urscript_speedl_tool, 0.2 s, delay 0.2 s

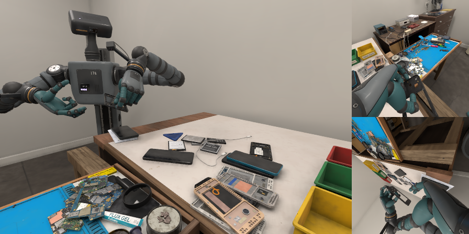R -357 78 600, 91 -40 -3, 40 91 1, 88, tips 15 -5 124, 24 98 126, 6 99 126, -10 40 66, -21 39 60. L -192 106 542, -46 88 -12, -39 -8 92, 27, tips 16 -18 107, 16 -75 108, 6 -45 63, -11 -43 57, -22 -41 52. Camera 269, 0 24 97, 100 -1 0

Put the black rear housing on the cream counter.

speedl(in_tool([0.000, 0.000, 0.000, 0.00, 0.00, 0.00]), a=5) # right
rq_move(22) # right
set_thumb([0.000, 0.000, 0.000]) # right
set_index([0.000, 0.000, 0.000]) # right
set_middle([0.000, 0.000, 0.000]) # right
set_ring([0.000, 0.000, 0.000]) # right
set_little([0.000, 0.000, 0.000]) # right
speedl(in_tool([0.081, 0.034, -0.025, -0.25, 0.61, 0.34]), a=5) # left
rq_move(223) # left
set_thumb([0.000, 0.000, 0.000]) # left
set_index([0.000, 0.000, 0.000]) # left
set_middle([0.000, 0.000, 0.000]) # left
set_ring([0.000, 0.000, 0.000]) # left
set_little([0.000, 0.000, 0.000]) # left
